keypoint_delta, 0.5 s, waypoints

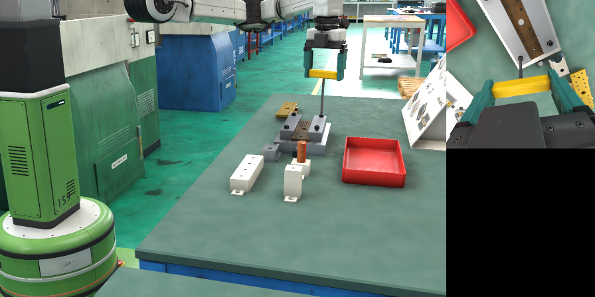R 276 221 1324, 0 100 0, -84 0 55, 83. Base. Camera 398, 0 31 95, 100 1 0

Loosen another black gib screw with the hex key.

R500501502496500602505501398
